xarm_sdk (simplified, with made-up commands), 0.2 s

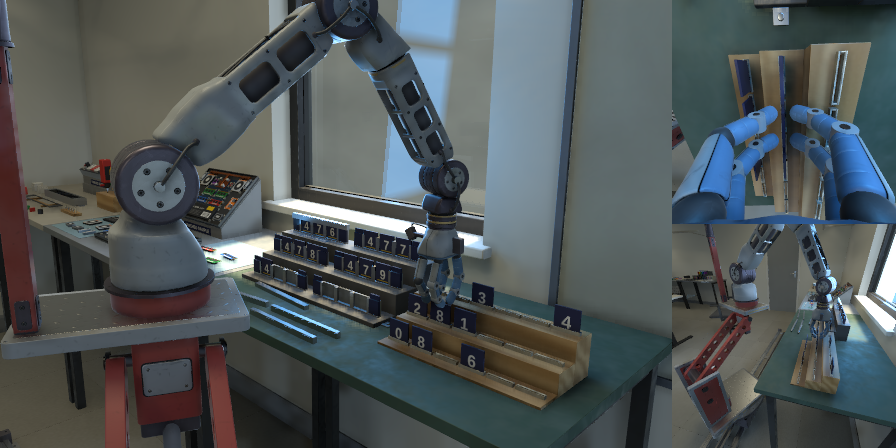R 282 -548 105, 0 0 -100, 43 -90 0, 13, tips 18 -14 147, 18 15 147, -18 14 146, -18 -15 146. Base. Camera -746 -1 516, 93 -29 -22, -30 -95 0
arm.set_servo_cartesian([281.5, -547.8, 104.7, 180.0, -0.3, 25.7])
arm.set_gripper_position(88)
arm.move_thumb(18.2, -14.5, 146.5)
arm.move_index(18.4, 14.7, 146.7)
arm.move_middle(-18.4, 14.4, 146.3)
arm.move_ring(-18.4, -14.6, 146.0)
base.move(0.0, 0.0, 0.0)

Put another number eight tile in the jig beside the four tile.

arm.set_servo_cartesian([273.2, -551.9, 83.7, 179.9, 0.0, 25.7])
arm.set_gripper_position(90)
arm.move_thumb(18.2, -14.6, 146.5)
arm.move_index(18.4, 15.4, 146.6)
arm.move_middle(-18.4, 13.8, 146.4)
arm.move_ring(-18.4, -15.2, 145.9)
